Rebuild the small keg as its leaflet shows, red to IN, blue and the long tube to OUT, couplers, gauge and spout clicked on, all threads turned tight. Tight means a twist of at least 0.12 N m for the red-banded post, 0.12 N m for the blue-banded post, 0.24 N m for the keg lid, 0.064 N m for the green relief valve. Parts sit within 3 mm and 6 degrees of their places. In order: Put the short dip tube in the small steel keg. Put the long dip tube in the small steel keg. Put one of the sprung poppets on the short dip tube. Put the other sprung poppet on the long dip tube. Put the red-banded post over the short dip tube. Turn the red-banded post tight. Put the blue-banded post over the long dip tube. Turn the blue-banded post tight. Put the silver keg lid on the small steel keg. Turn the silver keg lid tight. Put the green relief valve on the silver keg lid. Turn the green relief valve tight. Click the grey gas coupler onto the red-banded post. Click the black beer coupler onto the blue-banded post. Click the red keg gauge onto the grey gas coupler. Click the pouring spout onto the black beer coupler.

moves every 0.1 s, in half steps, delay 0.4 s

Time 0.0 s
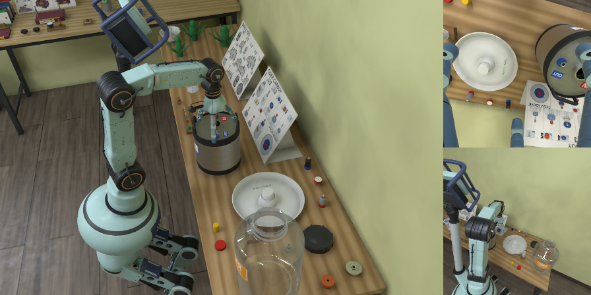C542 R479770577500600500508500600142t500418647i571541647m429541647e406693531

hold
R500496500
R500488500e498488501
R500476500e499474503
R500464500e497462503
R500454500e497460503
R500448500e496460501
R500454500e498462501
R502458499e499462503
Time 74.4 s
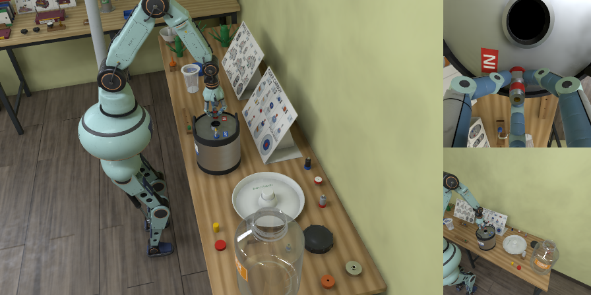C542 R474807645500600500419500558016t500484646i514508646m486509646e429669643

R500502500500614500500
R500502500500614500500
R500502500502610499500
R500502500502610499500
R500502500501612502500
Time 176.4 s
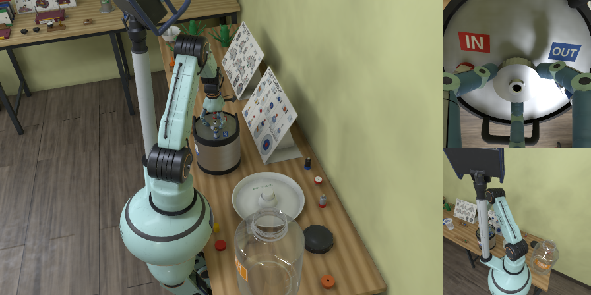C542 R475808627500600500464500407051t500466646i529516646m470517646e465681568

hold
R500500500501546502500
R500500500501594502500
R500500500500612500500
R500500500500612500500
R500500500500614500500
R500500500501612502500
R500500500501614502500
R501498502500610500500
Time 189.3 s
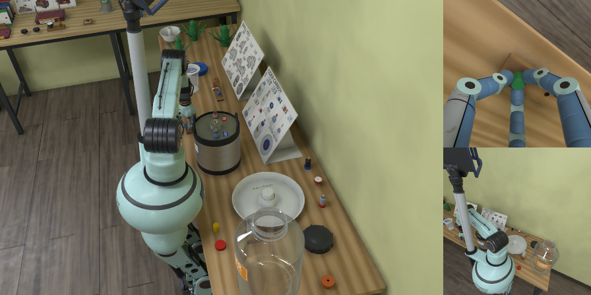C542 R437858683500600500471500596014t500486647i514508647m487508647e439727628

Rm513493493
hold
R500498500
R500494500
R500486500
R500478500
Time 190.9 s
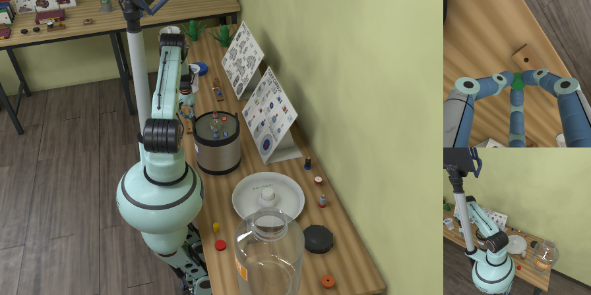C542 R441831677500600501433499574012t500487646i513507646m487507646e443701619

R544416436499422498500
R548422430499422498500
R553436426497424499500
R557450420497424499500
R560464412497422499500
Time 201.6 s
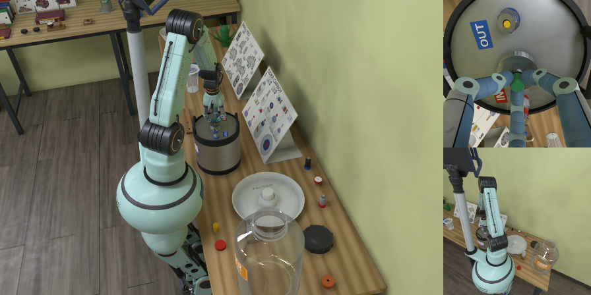C542 R475802627500600500440500580012t500486646i513507646m488507647e460666582

R500500500501616502500
R500500500501618502500i485493492
R500500500501620502500
R500500500500618500500
R500500500500618500500
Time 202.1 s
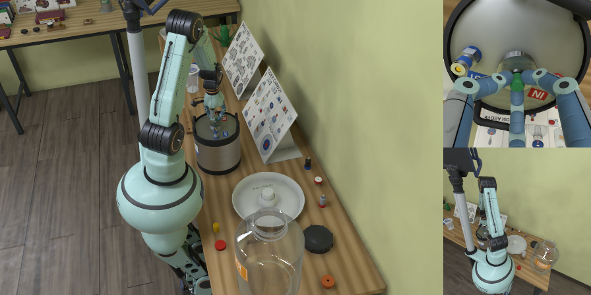C542 R475802627500600500535500594012t500486646i513507646m488507647e460666582

R500500500501618502500
R500500500501618502500
R500500500500618500500
R500500500500618500500
R500500500500618500500
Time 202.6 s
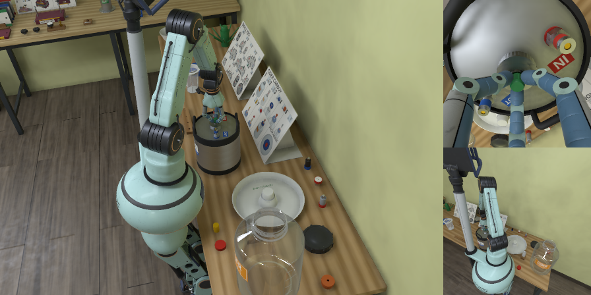C542 R475802627500600500600500510012t500486646i513507646m488507647e460666582

R500500500500618500500
R500500500500616500500
R500500500500610500500
R500500500500568500500
R500500500500524500500
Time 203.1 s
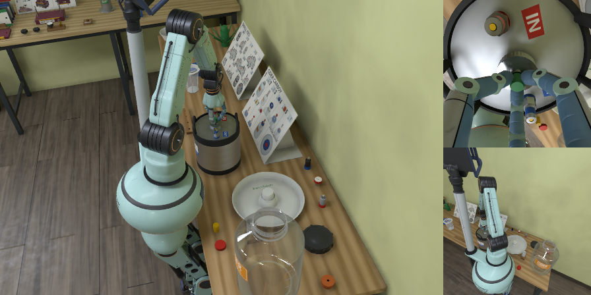C542 R475802627500600500544500410012t500486646i513507646m488507647e460666582

hold
hold
Rt500508496i489495494m511494494
Rt500503499i496498498m504498498
Rt500499500i501501500m499501500
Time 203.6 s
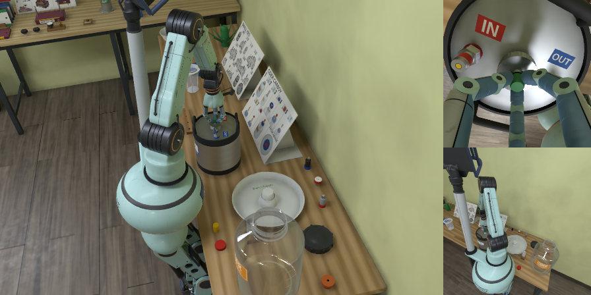C542 R475802627500600500492500400012t500486646i513507646m488507647e460666582

Rt500497500i503502500m497502500
Rt500496500i503502500m496502500
hold
Ri502501500
Rt500499500i501501500
R500500500500492500500t500499500
R500500500500450500500
R500500500500406500500
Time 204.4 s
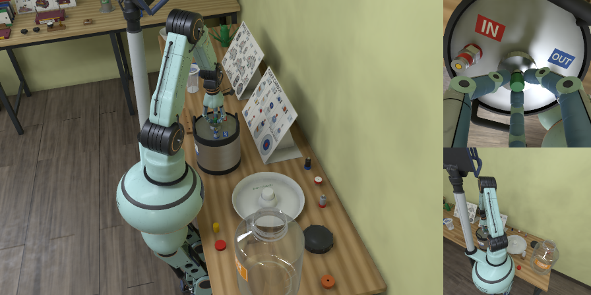C542 R475802627500600500492500400021t500481647i516509647m484509647e460666582

R500500500500388500500
R500500500500386500500
R500500500500384500500
R500500500500382500500
R502500499500380500500
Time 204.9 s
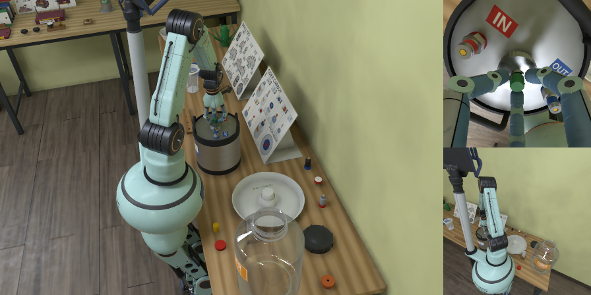C542 R475802627500600500539500408023t500480647i517510647m483510647e460666582

R502500499500382500500
R500500500500382500500
R498500501500382500500
R500500500500384500500
R500500500500384500500
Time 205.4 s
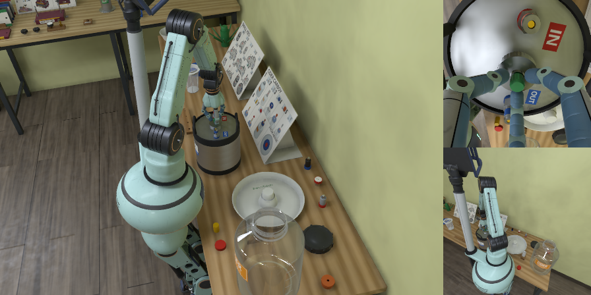C542 R475802627500600500600500504023t500480647i517510647m483510647e460666582

R500500500500382500500
R500500500499384498500
R500500500499382498500
R500500500500380500500
R500500500500382500500
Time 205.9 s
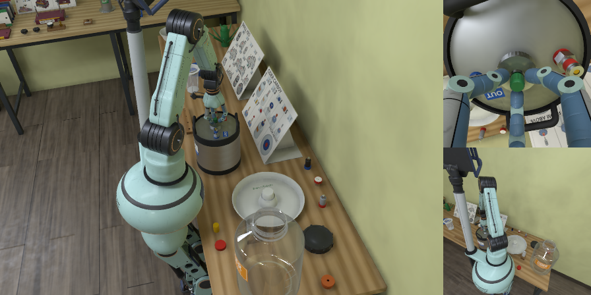C542 R475802627500600500551500586023t500480647i517510647m483510647e460666582

R500500500500384500500
R500500500500382500500
R500500500499390498500t500505500i496497500m505497500
R500500500499432498500
R500500500500476500500t500505500i495498500m505497500
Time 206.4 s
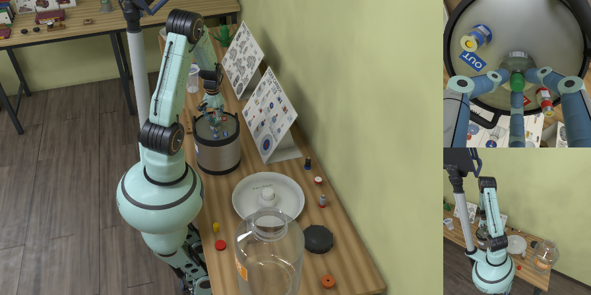C542 R475802627500600500437500577023t500480647i517510647m483510647e460666582

Rt500505500i495498500m501499500
Rt500502499i497499499m504498498
Rt500506497i492495496m509495495
Rt500508495i490494493m512493493
Ri490494494
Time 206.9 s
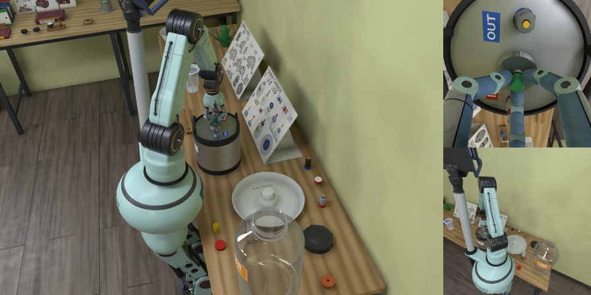C542 R475802627500600500406500535015t500485647i513508648m486508648e460666582

Rm511494494
R500498500t500507497i491495495
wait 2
R500498500500548500500
R500498500500598500500
R500498500500616500500
R500498500500618500500t500509496i488494494m512492494
R500498500501618502500t500510495i487493492m513491492
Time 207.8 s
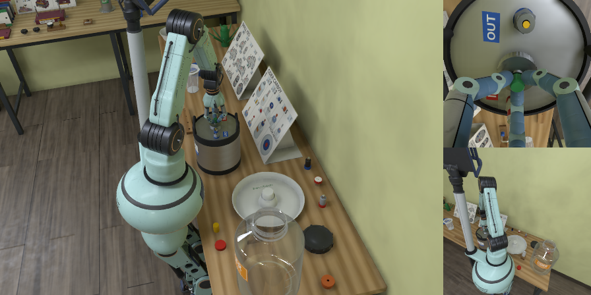C542 R475802627500600500412500548013t500486646i513507646m487508647e460666582

R500498500501618502500i486493492
R500498500500620500500
R500498500500616500500m513491492
R500498500500618500500i486494492
R500498500501616502500
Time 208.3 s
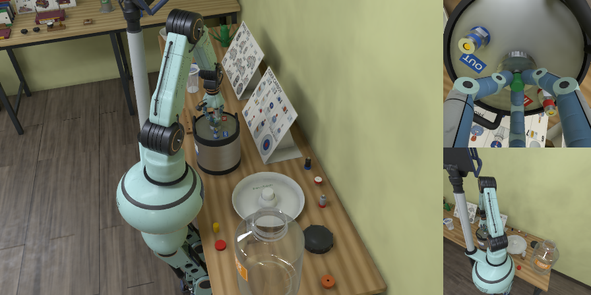C542 R475802627500600500504500600012t500486646i513506646m488507647e461666582

R500498500503618501500
R500498500500618500500
R500498500500618500500
R500498500500618500500
R500498500500616500500
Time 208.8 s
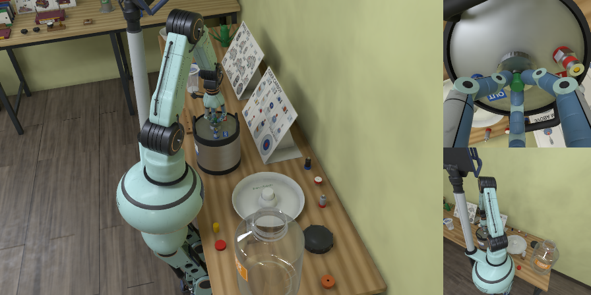C542 R475803627500600500591500541012t500486646i513506646m488507646e461666582

R500498500500618500500
R500498500500616500500
R500498500503618501500
R500498500502616499500
R500498500500610500500
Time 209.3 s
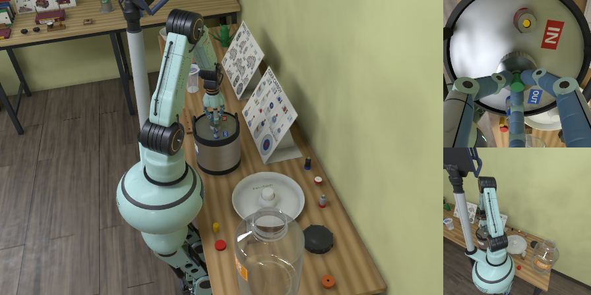C542 R475803627500600500578500437012t500486646i513506646m488507646e460666582

R500498500500568500500
R500498500500524500500
Rt500509496i488496494m511492494
R500498500500500500500t500507497i490497495m509493495
Rt500505497i492497496m507495496
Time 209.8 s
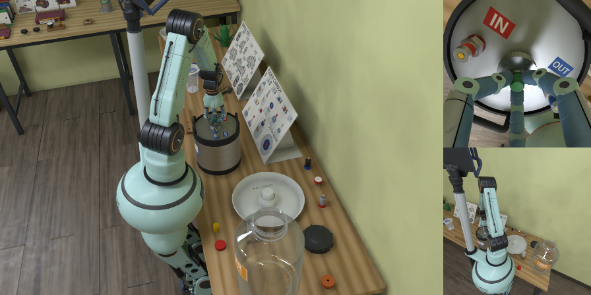C542 R475803627500600500497500400012t500486646i513506646m488507646e460666582

Rt500502499i497499499m503498499
Rt500499500i501500500m499500500
Rt500497500i503501500m498501500
Rt500496500i503502500m497502500
hold
Rm498502500
Ri501501500
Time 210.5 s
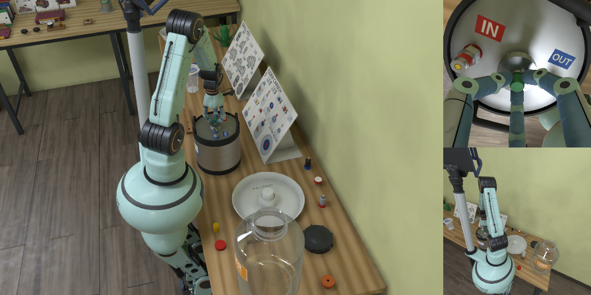C542 R475802627500600500492500400016t500484647i514507647m486508647e460666582

R500500500500492500500
R500500500500454500500t500499500m499500500
R500500500500414500500
R502500499500396500500
R500500500500392500500
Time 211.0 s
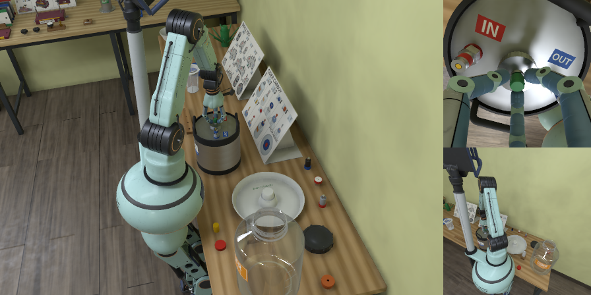C542 R475802627500600500494500400022t500481647i517509647m483510647e460666582

R500500500499390498500
R500500500499392498500
R500500500500390500500
R500500500500392500500
R500500500500392500500
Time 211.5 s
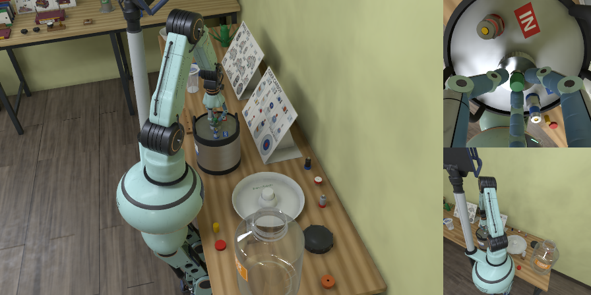C542 R475802627500600500576500435023t500480647i517509647m483510647e460666582

R500500500500390500500
R500500500500392500500
R500500500499392498500
R500500500499392498500
R500500500500392500500
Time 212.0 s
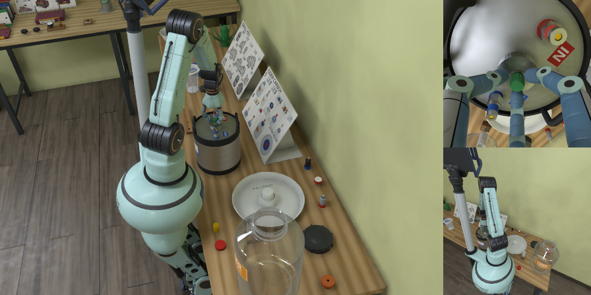C542 R475802627500600500591500541023t500480647i517509647m483510647e460666582

R500500500500392500500
R500500500500392500500
R500500500499392498500
R500500500499392498500
R500500500500390500500
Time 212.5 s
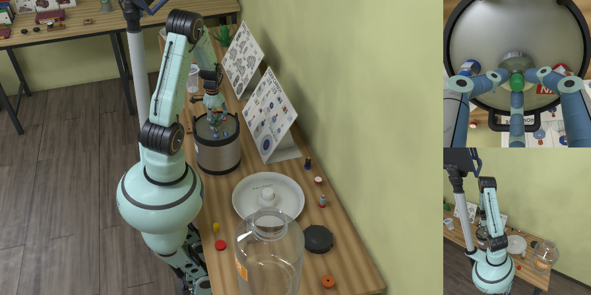C542 R475802627500600500522500597023t500480647i517509647m483510647e460666582

R500500500500392500500
R500500500499392498500
R500500500499390498500
R500500500500392500500
R500500500500400500500
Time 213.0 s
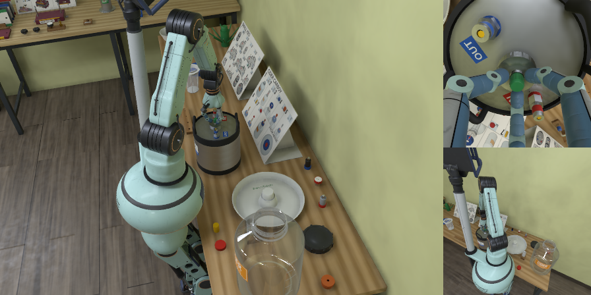C542 R475802627500600500421500562023t500480647i517509647m483510647e461666582

R500500500500438500500
hold
hold
R500500500500500500500t500505500i495498500m505497500
hold
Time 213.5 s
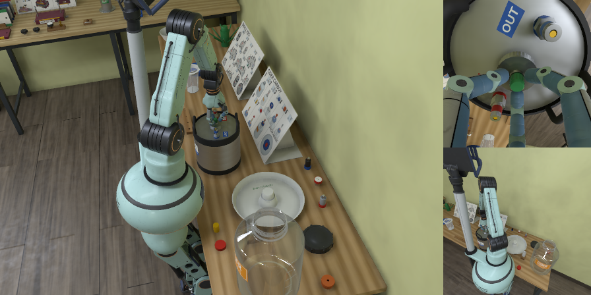C542 R475802627500600500401500488023t500480647i517509647m483510647e461666582

Rt500505500i495498500m505497500
Rt500505500i495497500m506497499
Rt500503499i496497498m505497498
Rt500508496i489493493m512493493
Rt500514492i482489488m518489488
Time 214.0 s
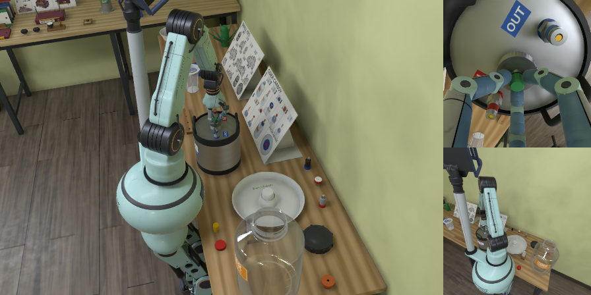C542 R475802627500600500401500488015t500484647i513508647m487508648e461666582

Rt500515492i481489488m520489487
hold
Rm518489488
Ri482489488
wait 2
R500500500500546500500
R500500500500592500500
R500498500500608500500
R500498500500610500500
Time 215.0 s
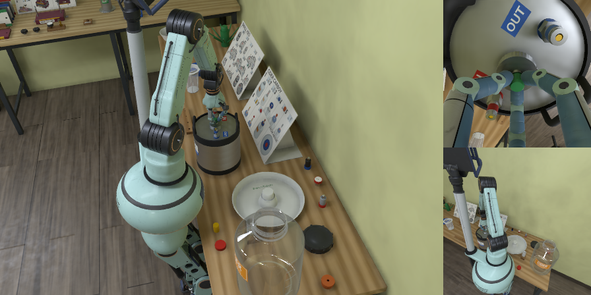C542 R475803627500600500400500492012t500486646i512507646m488507647e461666582

R500500500500610500500
R500500500501610502500
R500498500501608502500
R500498500500608500500
R500500500500612500500
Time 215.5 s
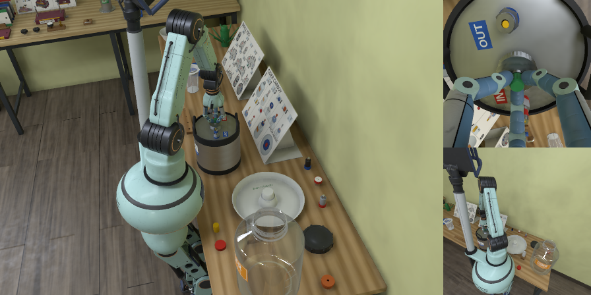C542 R475803628500600500433500574012t500486646i512507646m488507647e460666582

R500500500501610502500
R500498500501608502500
R500498500500608500500
R500500500500610500500
R500498500501610502500
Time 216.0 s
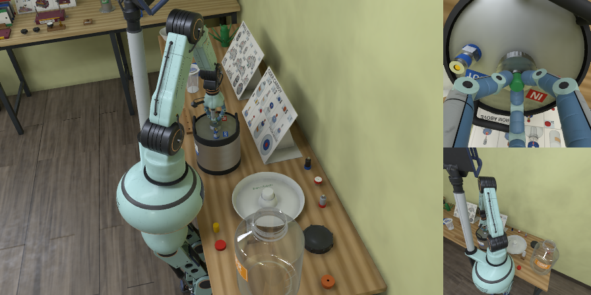C542 R475803627500600500539500592012t500486646i512507646m488507647e461666582

R500498500501608502500
R500500500500610500500
R500498500500612500500
R500498500500610500500
R500500500500610500500
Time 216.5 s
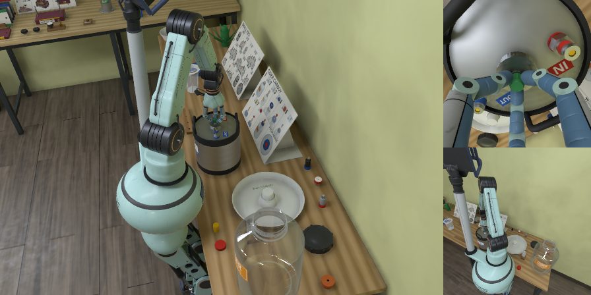C542 R475803627500600500599500514012t500486646i512507646m488507647e461666582

R500498500500606500500
R500498500502598499500
R500500500502588499500
R501498502500576500500t500514492i480492489m516487489
R501498502500562500500t500512493i482495490m512487491
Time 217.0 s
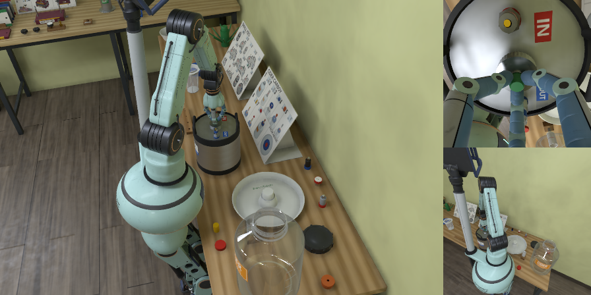C542 R475803627500600500564500423012t500486646i513506646m489508646e461666582

R501498502500552500500t500511495i483498492m509487493
R502498499500542500500t500512494i481497490m510484491
R502498499500534500500t500513493i479497489m512483489
R500500500500526500500t500514492i479497489m514481488
R500498500500514500500i479498489
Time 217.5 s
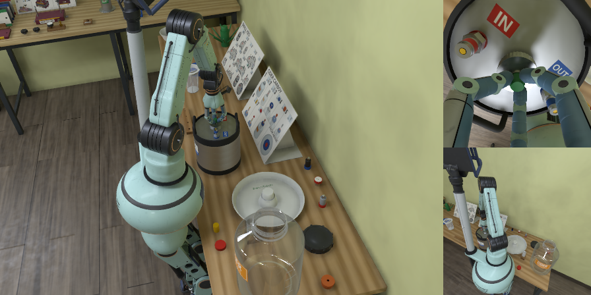C542 R475803627500600500512500401012t500486646i514504646m491510646e460666583

R500498500i478499489m512479488
R500498500500502500500
Rt501513493i478500489m512478488
Rt500510495i484497492m512485491
Rt500504499i494500498m503494498
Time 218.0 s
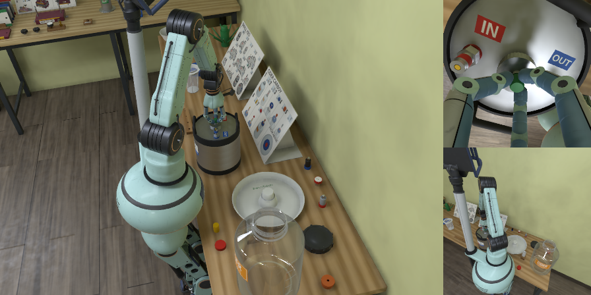C542 R476803627500600500492500400012t500486646i513503646m490511646e461666583

Rt500499500i501501500m499500500
Rt500497500i503502500m497501500
Rt500495500i504503500m495502500
Rt500493500i505506500m492501500
Rt500495500i503506500m493500500
Rm495499500
Rm498498500
R500496500i500502501
R500488500
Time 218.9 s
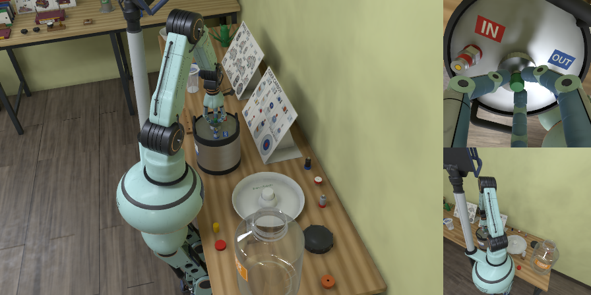C542 R475803628500600500492500400026t500479646i519508646m483513647e460666582

R499474498
R499464498
R500472500
R501482502
hold
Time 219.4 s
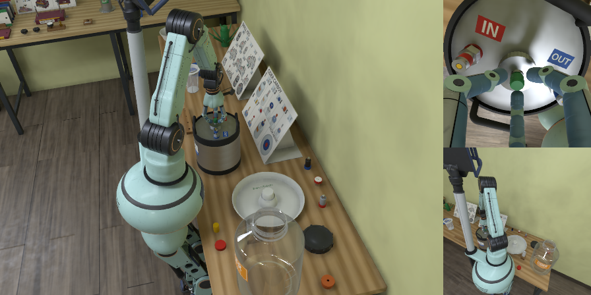C542 R475800627500600500492500400028t500478646i519511647m481511647e460665580

hold
hold
R519490484500498500500t500495501i504502500m496502500
R543482468500496500500
R562484455500492500500m496502500
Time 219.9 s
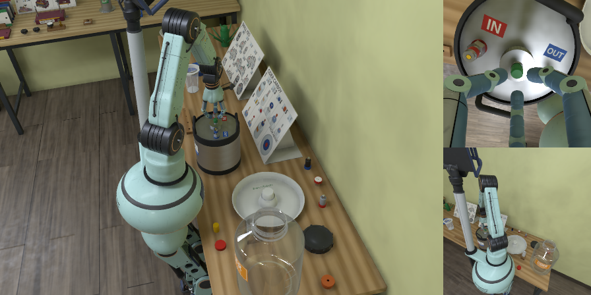C542 R475795627500600500492500400028t500478646i519511647m481511647e458663577

R574492443500490500500t500498500
R585502437500486500500
R590508433499484498500
R593514430499484498500
R595520429499484498500
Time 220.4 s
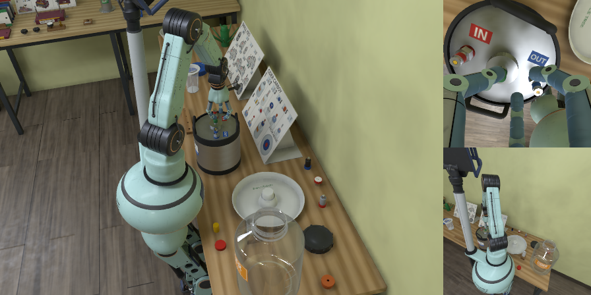C542 R486792620500600500496500400036t500473647i523513647m477513647e462661570

R595526429497484499500
R595528431497482499500
R593532430499482498500
R592534432499484496500
R592534432499484496500
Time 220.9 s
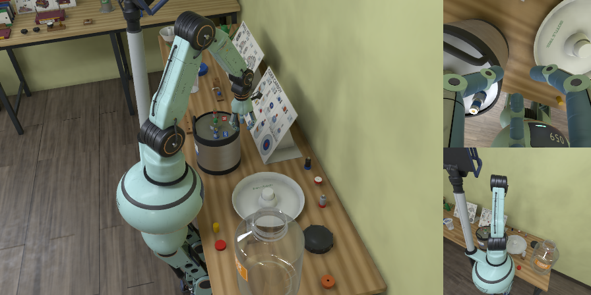C542 R510796601499600501511501401038t500473647i523513647m477513647e474663564

R590534433499482498500
R592536432499482498500
R592536434499484498500
R590536433497484499500
R590536433497484499500
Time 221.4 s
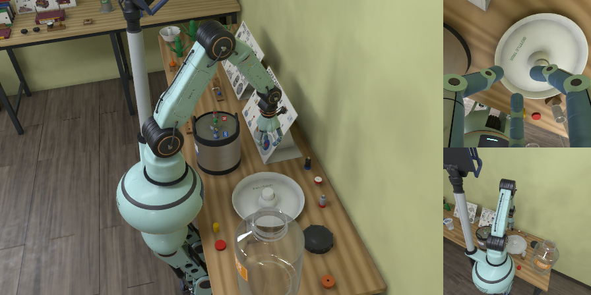C542 R535804582499600501527501404038t500473647i523513647m477513647e491672559

R590536433499484498500
R589534435499484498500
R577530444499486496500
R564524454499488496500
R545518467499490498500
